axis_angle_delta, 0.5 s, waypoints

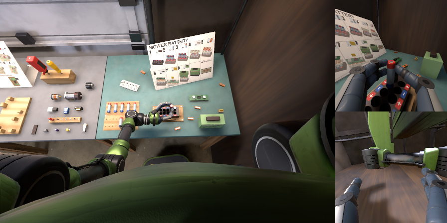R -1 -227 1275, -13 -2 99, -99 3 -13, 126, tips 0 -75 146, 12 74 147, -12 74 147. L 443 -67 958, 50 -87 -4, -87 -49 -4, 12, tips 0 15 144, 12 -15 146, -12 -14 146. Base. Head -7 68. Camera 86 -7 1794, 37 -4 -93, -12 -99 0

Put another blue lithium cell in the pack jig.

right position: 0.0 0.0 0.0; rotation: -0.70 0.72 -0.04 0.1; thumb: 0.0 0.0 0.0; index: 0.0 0.0 0.0; middle: 0.0 0.0 0.0
left position: 0.0 0.0 -1.5; rotation: 0.96 0.20 -0.18 0.1; gripper: 0.0; thumb: 0.0 -1.3 -0.5; index: 0.0 1.2 -0.4; middle: 0.0 1.5 -0.6
base: 0.0 0.0 0.0
head: -0.1 -0.1
